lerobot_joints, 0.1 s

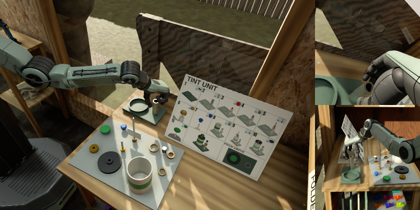R joints -22 44 57 21 -68 -35, 742 363 96, 2 2 -100, 58 82 3, 40, tips 20 26 149, 31 86 150, 8 85 150, -13 48 79. Torso joints 627. Camera 1011 -292 770, -26 67 -70, 91 41 5
{"j1.pos": -22.3, "j2.pos": 43.6, "j3.pos": 57.5, "j4.pos": 20.9, "j5.pos": -68.1, "j6.pos": -34.6, "grip.pos": 35, "thumb_x.pos": 19.7, "thumb_y.pos": 26.2, "thumb_z.pos": 148.6, "index_x.pos": 30.9, "index_y.pos": 86.0, "index_z.pos": 149.7, "middle_x.pos": 7.9, "middle_y.pos": 84.9, "middle_z.pos": 150.0, "ring_x.pos": -13.2, "ring_y.pos": 48.5, "ring_z.pos": 79.4, "t1.pos": 626.5}

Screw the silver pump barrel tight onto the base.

{"j1.pos": -21.6, "j2.pos": 44.9, "j3.pos": 54.6, "j4.pos": 24.1, "j5.pos": -68.4, "j6.pos": -39.6, "grip.pos": 32, "thumb_x.pos": 19.7, "thumb_y.pos": 28.3, "thumb_z.pos": 148.6, "index_x.pos": 30.9, "index_y.pos": 83.8, "index_z.pos": 149.7, "middle_x.pos": 7.9, "middle_y.pos": 83.4, "middle_z.pos": 150.0, "ring_x.pos": -13.2, "ring_y.pos": 48.7, "ring_z.pos": 78.6, "t1.pos": 626.5}
